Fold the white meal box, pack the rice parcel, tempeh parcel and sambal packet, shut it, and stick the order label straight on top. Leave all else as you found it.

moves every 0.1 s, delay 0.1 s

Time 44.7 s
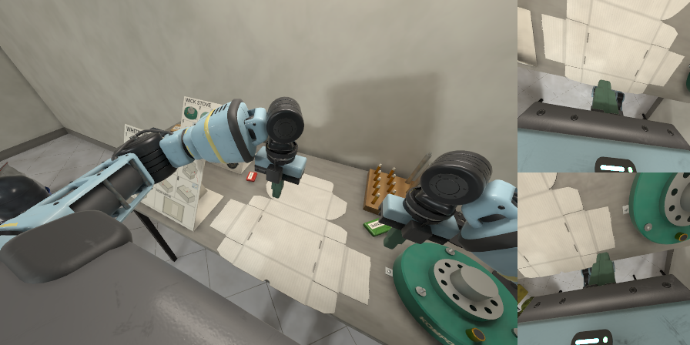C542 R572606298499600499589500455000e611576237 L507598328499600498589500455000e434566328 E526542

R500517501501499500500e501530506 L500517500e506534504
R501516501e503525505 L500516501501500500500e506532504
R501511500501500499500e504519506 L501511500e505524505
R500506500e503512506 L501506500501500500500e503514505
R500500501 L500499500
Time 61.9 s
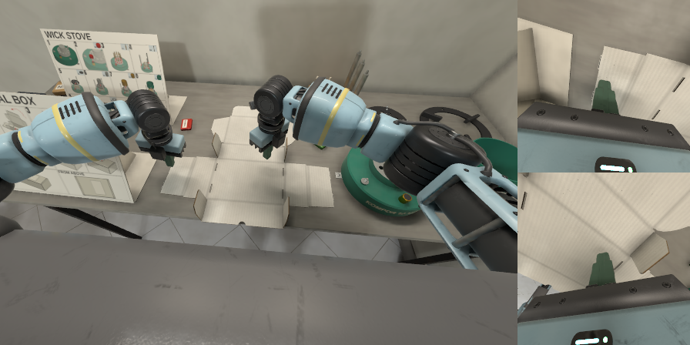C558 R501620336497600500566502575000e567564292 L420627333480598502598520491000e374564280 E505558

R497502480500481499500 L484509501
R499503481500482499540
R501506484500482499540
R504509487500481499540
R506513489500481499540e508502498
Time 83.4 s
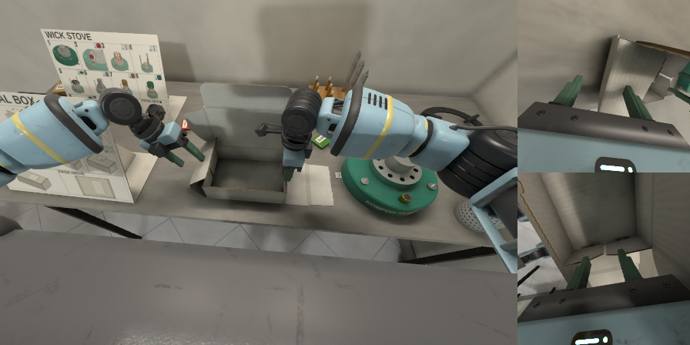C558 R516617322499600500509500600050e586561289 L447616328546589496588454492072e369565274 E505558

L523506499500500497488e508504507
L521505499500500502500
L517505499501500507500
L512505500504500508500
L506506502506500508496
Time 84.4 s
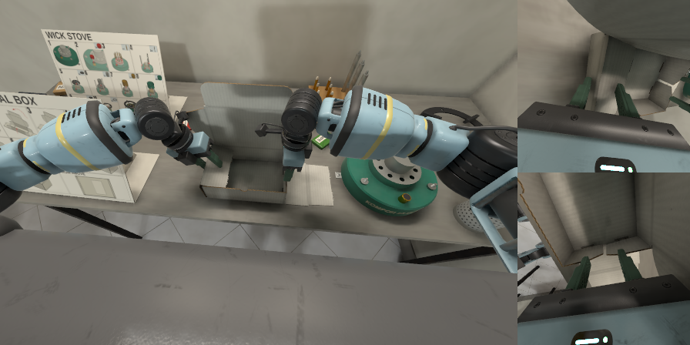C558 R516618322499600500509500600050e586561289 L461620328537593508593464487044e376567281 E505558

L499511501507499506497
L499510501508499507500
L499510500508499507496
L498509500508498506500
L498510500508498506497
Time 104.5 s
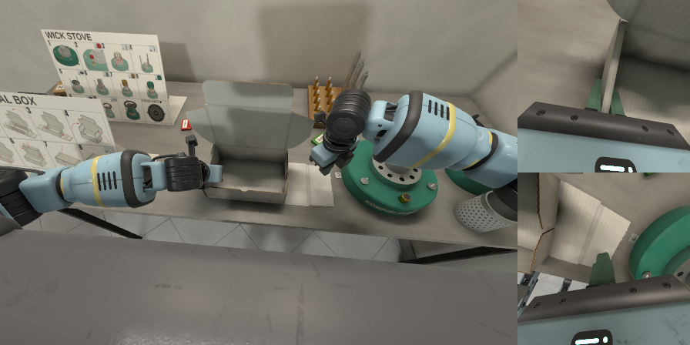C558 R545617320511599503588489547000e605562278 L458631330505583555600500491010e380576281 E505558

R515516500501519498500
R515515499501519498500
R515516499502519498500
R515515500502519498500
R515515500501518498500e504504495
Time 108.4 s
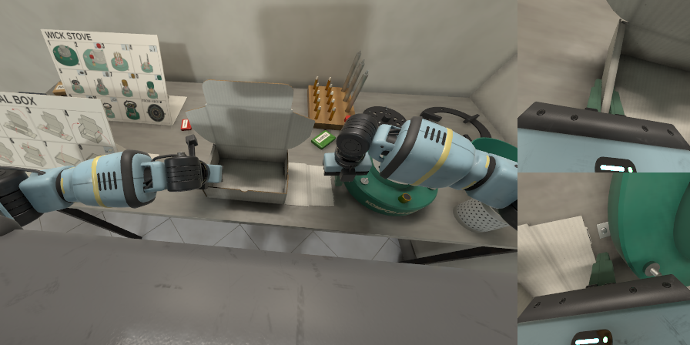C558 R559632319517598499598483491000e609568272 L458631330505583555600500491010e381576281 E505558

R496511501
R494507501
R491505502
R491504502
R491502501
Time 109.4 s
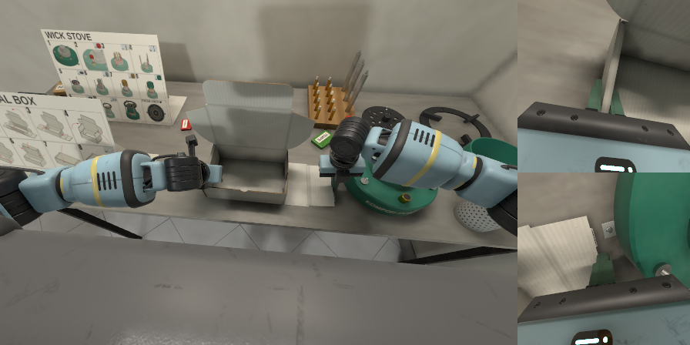C558 R556632319518598498598482490000e607569274 L458631330505583555600500491009e380576281 E505558

R489483501501499506500
R486480502501499509500
R483480502501500512500
R477485502501500511500
R473491503500499509514e495498505
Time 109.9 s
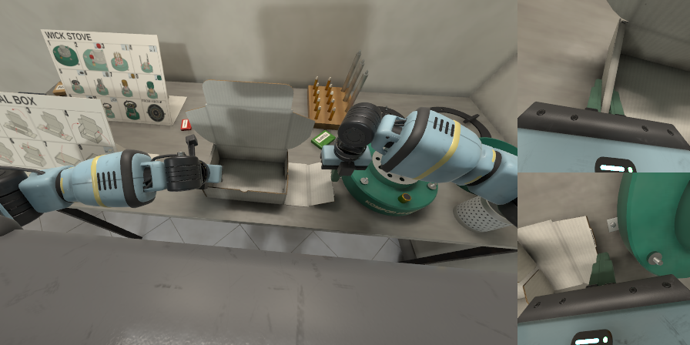C558 R553623320508600500599492490000e609566273 L458631330505584555600500491009e380576281 E505558

R472496503500499509500
R474501502500500509536
R481500502501500510500
R484494503502500512531
R485493502501500514500 L498513501
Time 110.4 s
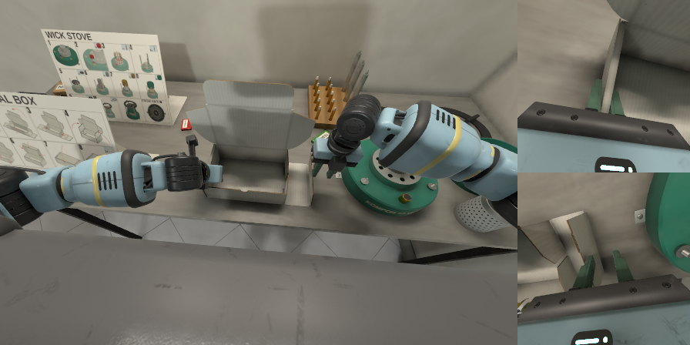C558 R541619320492600501599508490036e608567274 L458631330505584555600500491009e381576281 E505558

R483494503501500516527
R481496503501500517500
R477497503502500517503
R472499503502500516500
R468500504501500515488 L498513501504499500500
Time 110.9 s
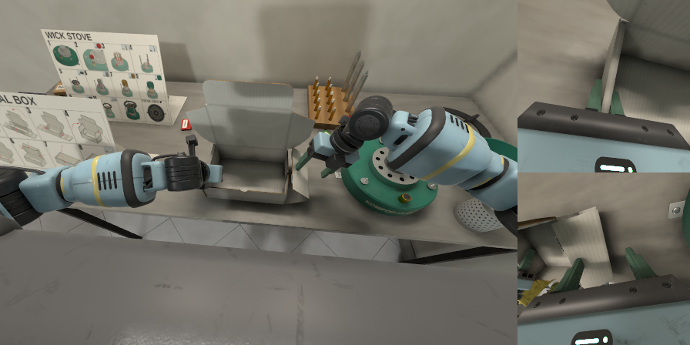C558 R530616321462592504592538491073e610572270 L458631330505584555600500491009e380576281 E505558

R467503504501500511500
R468506504501500507488e485508508
R474507503500500500500
R480508503500500495497
R488508503502500493500
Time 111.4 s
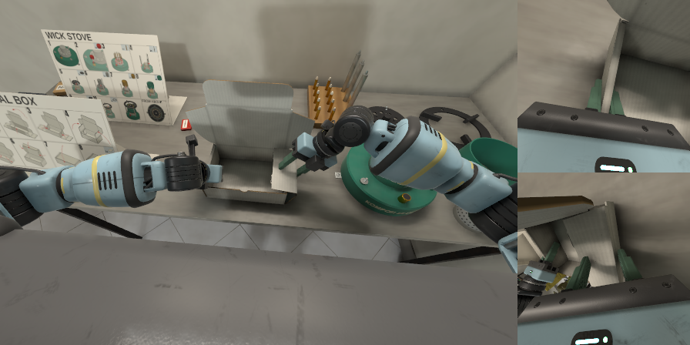C558 R515617323451587505587549492048e602576274 L458631330505584555600500491009e380576281 E505558

R495508503504500492500
R499507503506500492500
R499507503506500492495
R500507503506500492500
R500509502506501492496
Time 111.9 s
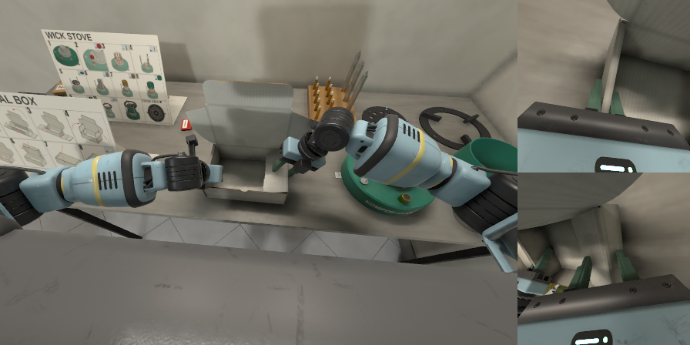C558 R513620324462592512592539495044e599575277 L458631330505584555600500491009e380576281 E505558

R501511501506501492500 L499513501
R500511501506501492496
R501510501507501492500
R500511500507501493496
R501511500507501493500
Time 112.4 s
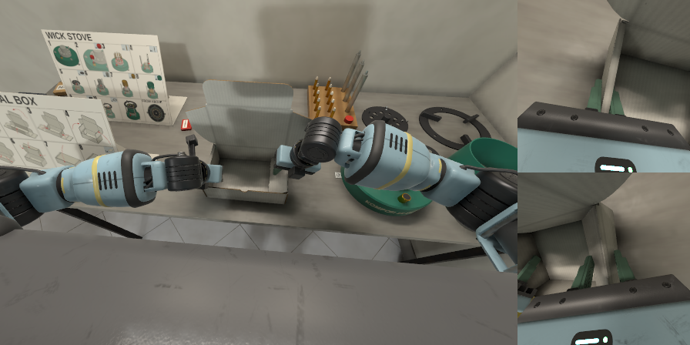C558 R513623324476594525597525496037e596575279 L458631330505584555600500491009e381576281 E505558

R501511500506501492497
R501509501506502491500
R501509501507503491497
R501508501507503491500
R502509501507503490494e487501506
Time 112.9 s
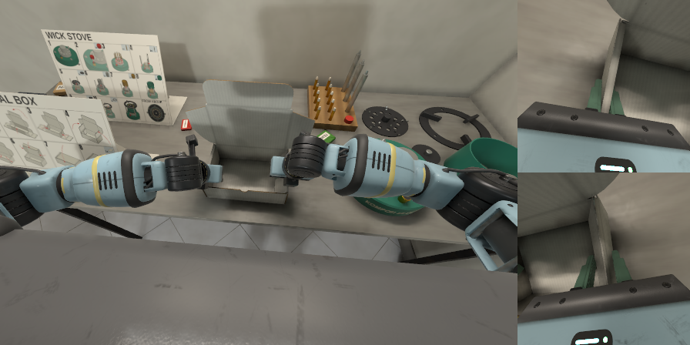C558 R514627324493591540599510494030e591577281 L458631330505584555600500491009e381576281 E505558

R503510501508504489500e485501507
R503511501508505489490
R503509501505503494490
R502507501502500499490
R502506500500499501490
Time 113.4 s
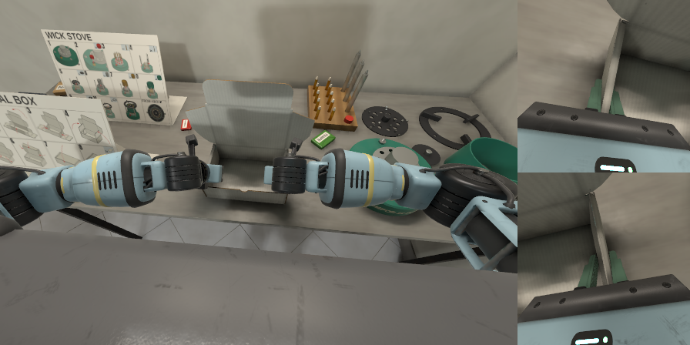C558 R515629324508586551599498489020e587577282 L458631330505584555600500491009e380576281 E505558

R502504500500498502491
R502504500500498503492
R502503500499497504492
R503504500499499501493
R502504500499502496494
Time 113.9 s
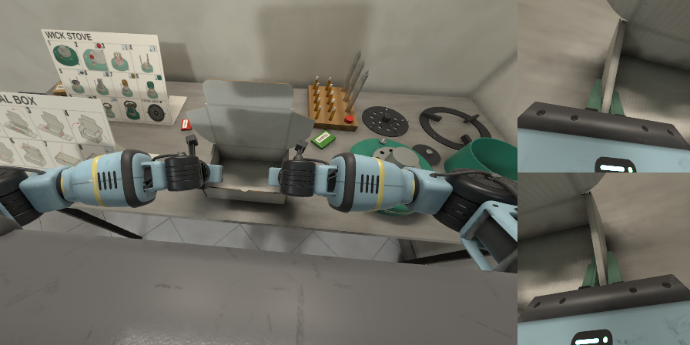C558 R516629324500585552600504493012e591578280 L458631330505584555600500491009e381576281 E505558

R502506500498503495494
R501507500498502496495
R501507500499501498495
R501507500499500498495
hold
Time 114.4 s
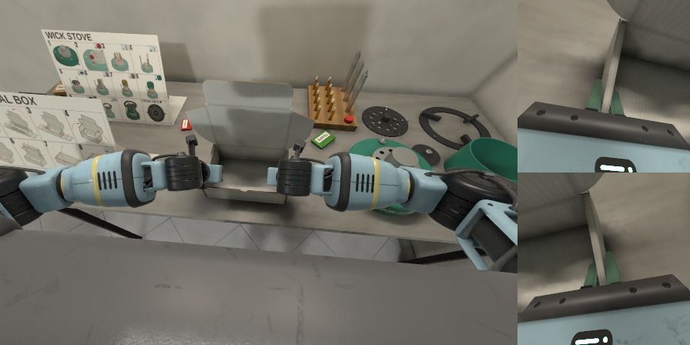C558 R516629324506585552599500490009e589578281 L458631330505584555600500491009e380576281 E505558

hold
hold
hold
hold
R500507501500500498508 L499510501504500500510
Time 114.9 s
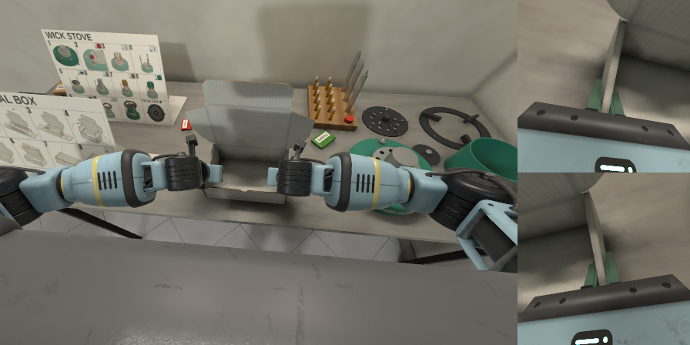C558 R516629324506585552599500490009e589578281 L458631330505584555600500491009e380576281 E505558

R500507502501500498500 L499507501504500500506
R500508502503500498500 L499504501
R501508503505501498508 L499502501
R501510503506501498500
R500512503507500498500
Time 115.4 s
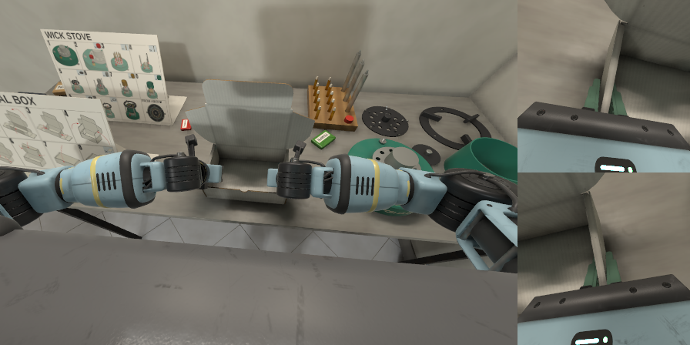C558 R516629325506583555599499489010e589579281 L458631330505583556600500491015e380576280 E505558

R500515503505500498500
R501518502503500498508
R501520502
R501521502e496506498
R501521502
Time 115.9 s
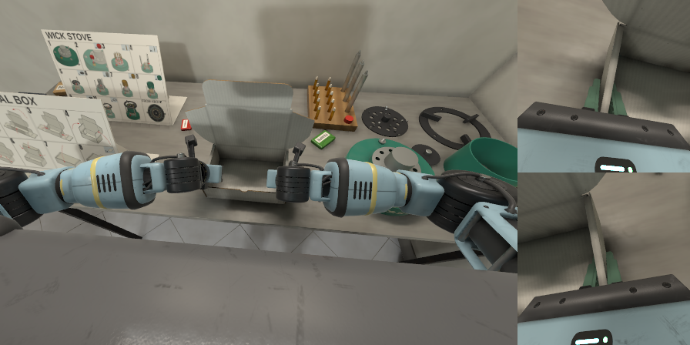C558 R516630325506582557599500490011e588579281 L458631330505582557600500491015e380576281 E505558

R502521502
hold
hold
R501517503
R501513502
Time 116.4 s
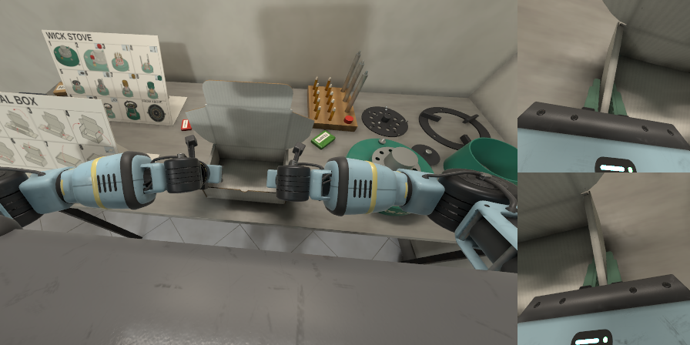C558 R516630325506583556599500490011e589579281 L458631330505582557600500491015e380577281 E505558

R501512502
hold
hold
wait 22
R501507502505500498507 L499504500501499500497
R500502501
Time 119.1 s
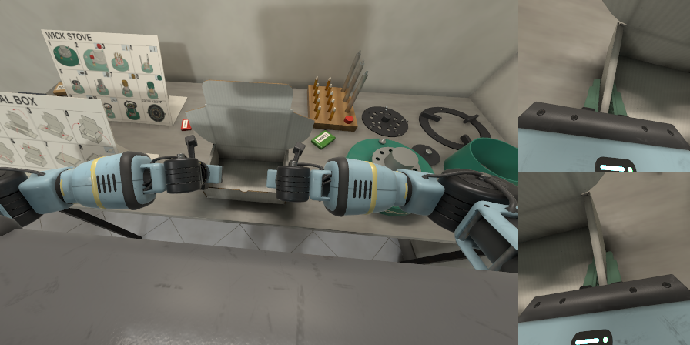C558 R516630325506582556599499490011e588579281 L458631330505582557600500491015e380577280 E505558

R500501501 L499504500501500500497
R501502500503500499500 L501504500
R511503499 L511504500
R522503498 L523504499501500500497
R532503498e528494489 L532504498e528511515
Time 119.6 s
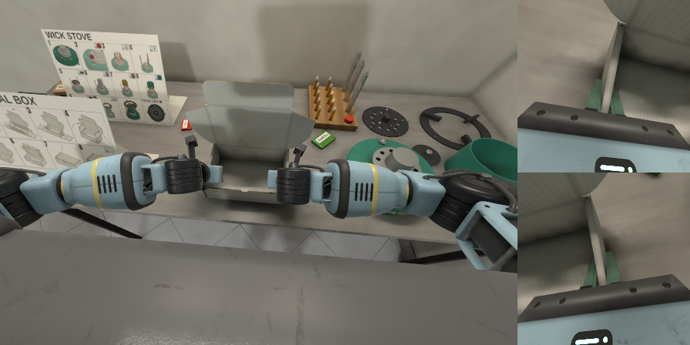C558 R518629325507581558599499489010e590579280 L459631330505582557600500491010e382577281 E505558

R535503498e530492487 L536504498e531511516
R536504497501500499500e530493484 L536504498e533512514
R536504497e530493481 L536504497e534512512
R536504497e529492480 L536504497
R536504497e527492480 L536504498
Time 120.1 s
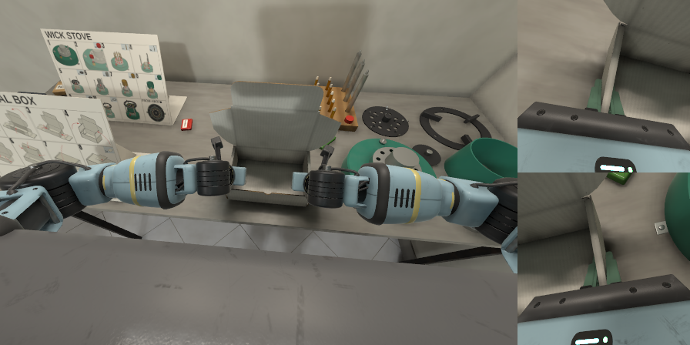C558 R537629323507581559599499489010e609573270 L478630328505582557600500491010e400583290 E505558

R532504498 L532504498
R525504498501500499510 L525504499501499500506
R515504499501500499506 L515504500
L507505500
L502506500501500501500
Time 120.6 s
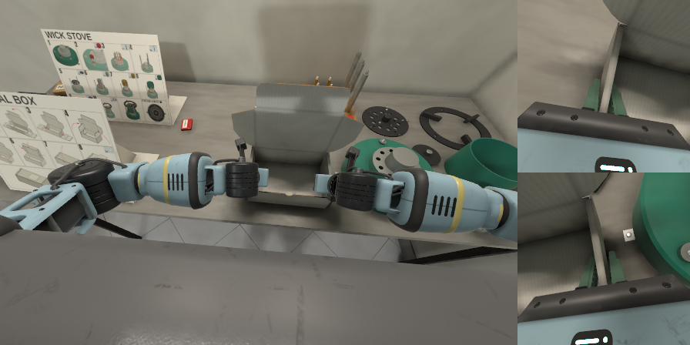C558 R548629322507580559599498490016e616570264 L490630327505582557600500491016e410585292 E505558

R503503501501500500512 L501504500501500501513
R502499500 L501500500
R503495499 L501496499
R502495499 L500495499
hold
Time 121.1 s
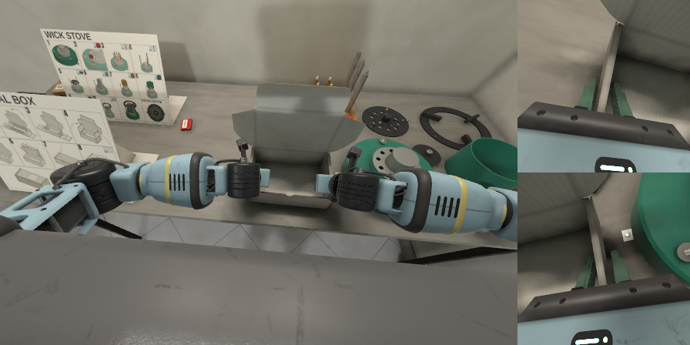C558 R549628321508580559599498489028e617570263 L490629326505582557600500491029e410585292 E505558

hold
hold
R500501500
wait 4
R500500498
R500499498
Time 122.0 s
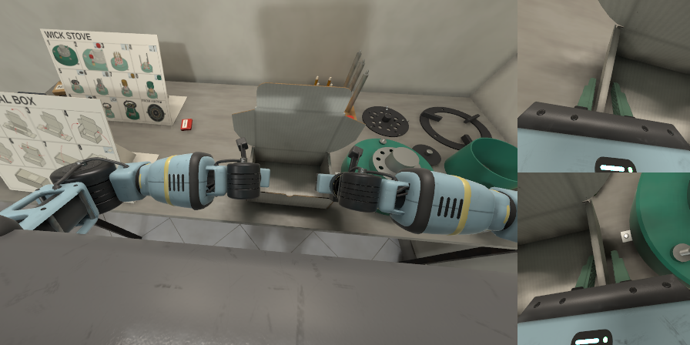C558 R549627321508580560599498490028e617570263 L490629326505582557600501491029e410585292 E505558

hold
R500500500
hold
R500500500500500500503 L500500500
R499491497496500500500 L500489496496500500500
R499480493491500501500 L499475490491500500500e500487508
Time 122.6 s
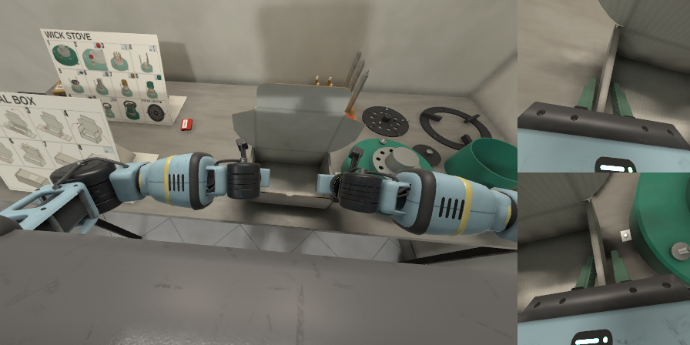C558 R549627321508580560599498490030e617570263 L490629326505582557600501491029e410585292 E505558

R500469490488501502500 L498463486488500501500e502482511
R500464487485500503497 L497457484485500501540e503481511
R501464487483500503500 L491454488485502501540e497473512
R504470487483500502500 L484454495486504502540e487458514
R508482487483500502500 L475458504489506503540e477452510
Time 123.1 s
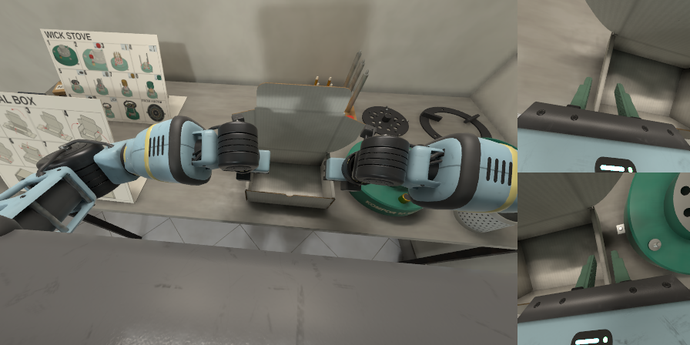C558 R549612315504592540600500490028e619560265 L488610320504592538599500490049e410575297 E505558

R513492488483500502500 L470461511491507502540e473459503
R516498489483500502500 L467463514492508502531e472471497
R516500489484500502500 L467463515492509502500e474466496
R513500490487500501500 L467463514492509502500e476465495
R510500492490500501500 L467463514493508502500e481468494
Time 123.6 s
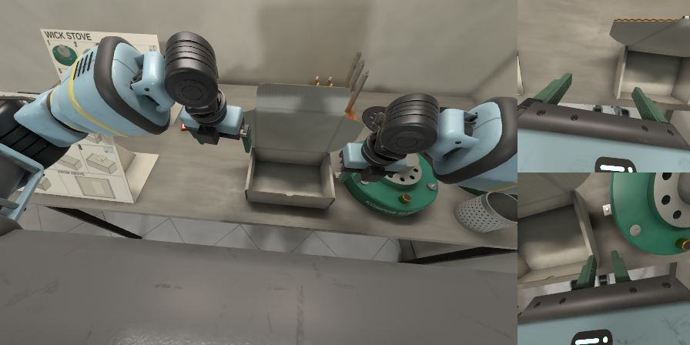C558 R557607308501600508600500491028e622554263 L471587325504598520597501474109e394550298 E505558

R506499496494500500500 L466463514493508503500e481467492
R503500499497500500500 L467464514493509503500e485464492
L467465514492509502500e489464492
L469465514493508502500e491464491
L473469512494507502500e494467492
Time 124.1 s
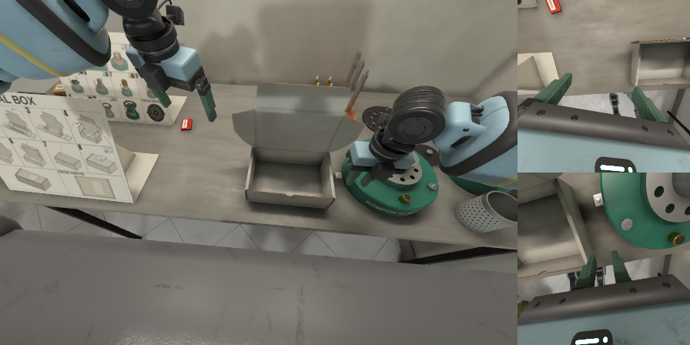C558 R559607306500600500600500491028e622554263 L453567333502600506591500459109e387532293 E505558

Re500501500 L478476509495505502500e497474493
L487487505497503501500e499485496
Le499495498
hold
L500500500
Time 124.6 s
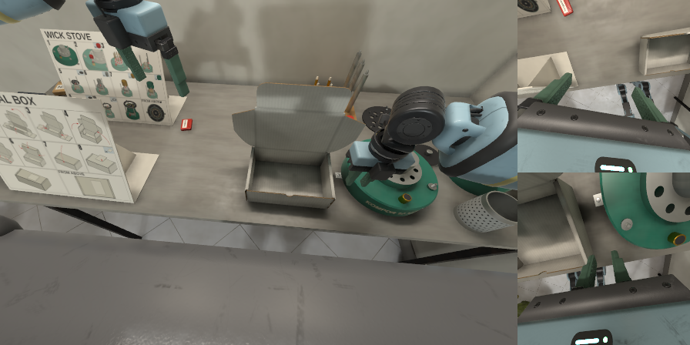C558 R559607306500600500600500491028e622554263 L446558336501600499588499452109e386525291 E505558

hold
hold
hold
B500501500
B499502499
B499504498
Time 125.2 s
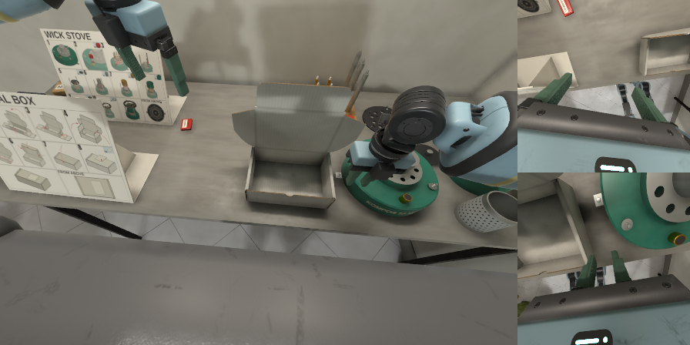C558 R559607306500600500600500491028e622554263 L446558336500600500588500452109e386525291 E505558

L500500500 B499505498
B499506498
B498507497
B498509496
B498510495
